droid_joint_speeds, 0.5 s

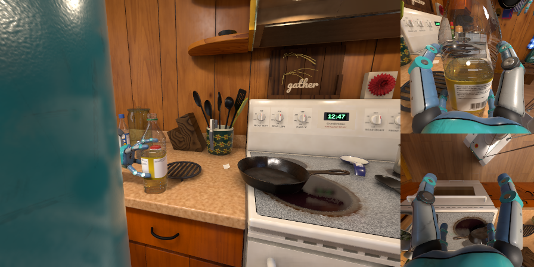R joints 98 20 -67 82 98 -97 -8, 417 29 1193, 0 0 -100, 0 100 0, 126, tips 0 -73 123, 72 0 123, 0 72 123, -72 0 123. L joints -15 37 56 62 -57 97 -137, 245 639 1032, 84 -54 1, -38 -59 71, 126, tips 0 70 123, 65 0 123, 0 -72 123, -67 0 123. Torso joints 579. Camera 122 81 1228, 49 85 -20, 87 -50 0

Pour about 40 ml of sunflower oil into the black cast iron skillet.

[0.00, 0.00, 0.00, 0.00, 0.00, 0.00, 0.00, 0.00, 0.000, 0.000, 0.000, 0.000, 0.000, 0.000, 0.000, 0.000, 0.000, 0.000, 0.000, 0.000, 0.00, 0.00, 0.00, 0.00, 0.00, 0.00, 0.00, 0.06, 0.000, -0.001, 0.000, -0.012, 0.000, 0.000, 0.000, 0.015, 0.001, -0.004, 0.000, 0.000, 0.000]
